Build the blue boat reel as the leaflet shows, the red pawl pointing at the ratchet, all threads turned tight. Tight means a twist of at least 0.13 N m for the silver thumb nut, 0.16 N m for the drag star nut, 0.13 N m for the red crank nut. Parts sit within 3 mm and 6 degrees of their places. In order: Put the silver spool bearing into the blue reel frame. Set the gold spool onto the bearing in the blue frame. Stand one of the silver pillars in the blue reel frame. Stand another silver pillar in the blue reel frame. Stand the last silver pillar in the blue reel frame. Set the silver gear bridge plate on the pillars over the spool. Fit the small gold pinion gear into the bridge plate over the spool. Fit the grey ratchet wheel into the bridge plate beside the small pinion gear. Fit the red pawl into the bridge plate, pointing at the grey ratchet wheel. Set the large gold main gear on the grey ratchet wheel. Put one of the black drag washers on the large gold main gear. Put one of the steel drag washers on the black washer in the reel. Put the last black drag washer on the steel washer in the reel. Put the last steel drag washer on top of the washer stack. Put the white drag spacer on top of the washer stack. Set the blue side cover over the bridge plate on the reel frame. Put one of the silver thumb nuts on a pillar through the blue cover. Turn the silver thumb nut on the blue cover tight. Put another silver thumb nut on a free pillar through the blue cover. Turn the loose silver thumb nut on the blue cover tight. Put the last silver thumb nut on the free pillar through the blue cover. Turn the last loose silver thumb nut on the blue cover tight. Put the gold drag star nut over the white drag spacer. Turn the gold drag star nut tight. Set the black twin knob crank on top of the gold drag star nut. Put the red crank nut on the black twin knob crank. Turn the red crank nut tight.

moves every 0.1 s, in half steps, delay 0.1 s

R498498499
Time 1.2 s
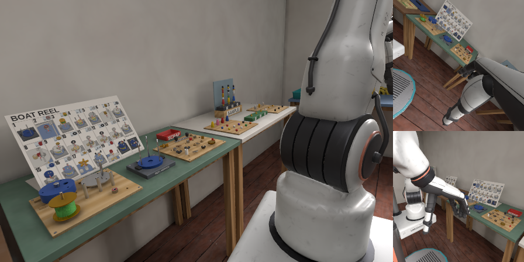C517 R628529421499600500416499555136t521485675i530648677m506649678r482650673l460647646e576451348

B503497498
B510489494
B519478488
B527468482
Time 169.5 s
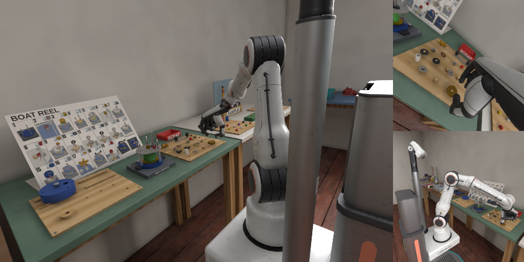C517 R516597523496600500420497559024t523535655i524598656m508562606r486557594l469555584e551498410

R499498498
hold
hold
hold
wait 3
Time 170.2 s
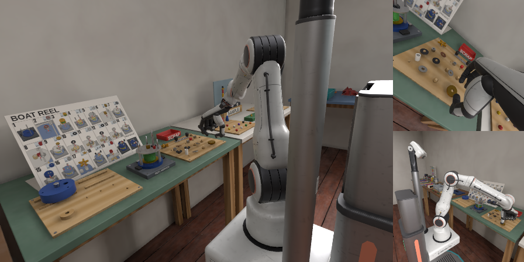C517 R516597523497600501420497559024t523535655i524598656m508562606r486557594l469555584e551498410

R499498496
hold
hold
R502498499
hold
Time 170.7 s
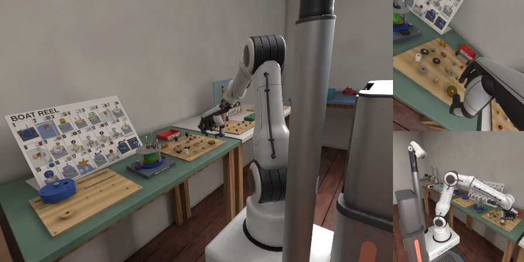C517 R516596523497600501420497559024t523535655i524598656m508562606r486557594l469555584e551498410

R500510500
R499524498
R499532498
R499530498
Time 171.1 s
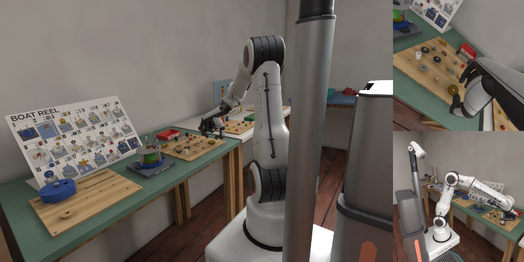C517 R516601523497600501420497559024t523535655i524598656m508562606r486557594l469555584e551498411

R500520500
hold
R499500498
Rt501505500i500496500
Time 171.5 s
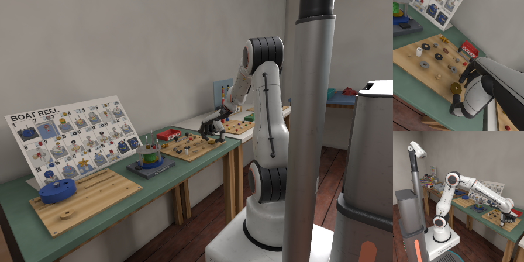C517 R516604523497600501420497559024t523535655i524598656m508562606r486557594l469555584e551499412

Rt501506500i500495500
Ri500495500
Ri501495500
Rt500501500i501495500
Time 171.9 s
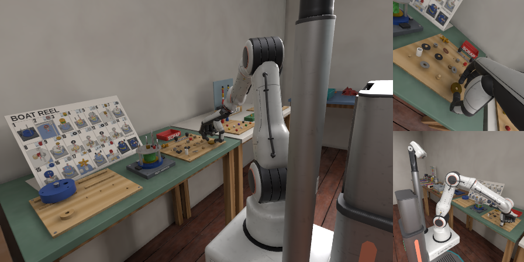C517 R515604523497600501420497559016t525541655i524593657m508562605r486557594l469555584e551499412

Rt499497500i500495500
Rt500500499i500498499m500500499
Rt500503498i500497498m501500496r500501497l501501497
Rt501506498i501495497m501500495r500500496l501501496
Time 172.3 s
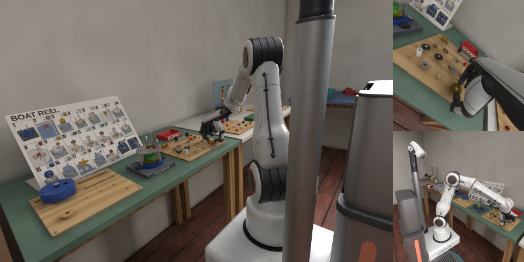C517 R515604523497600501420497559016t524539654i525591657m509562604r486557593l470555584e551499412

Rm500500495r500500496
Rt500507498i501493497m500500495r500500496l501501496
Rm500500496r500500496
Rm500500496r500501496l501501497
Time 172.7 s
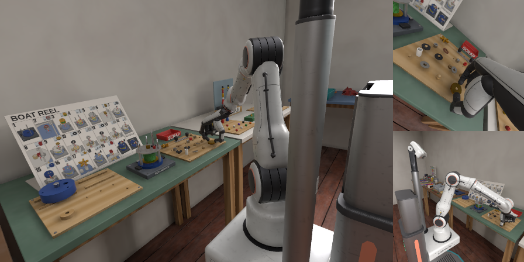C517 R515604523497600501420497559016t524539655i524591656m509562597r486557587l470557578e551498412

Rm500500496r500501496l500501497
Rm500500496r500501496l500501497
R501494498m500500496r500501496l500501497
R501480498
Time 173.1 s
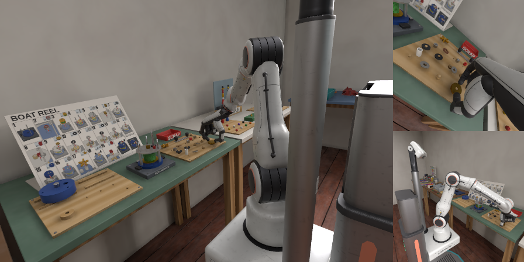C517 R516604523497600501420497559016t524539655i524591656m509562592r486559582l470558574e551498412

R499466498m500501497r499501497l500501498
R494456493500496500500
R481448485500492500500m500502499r499502498
R460438472500484500500
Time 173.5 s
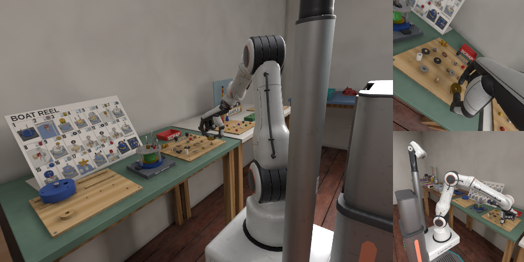C517 R514595521496600501418496557016t524540655i524591657m509563589r486560580l469559573e550497409

R442436459500478500500
R431440452498474501500
R424442448498470501500
R421446447498468501500
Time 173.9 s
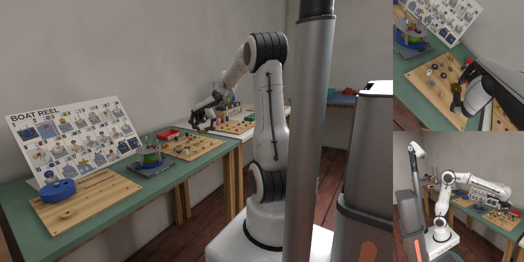C517 R500582512497600501409497541017t524540655i524591657m509564589r485560579l469559572e549496403

R421450445498468501500
R421454445498468501500
R421456445499470502500
R416456442499468502500
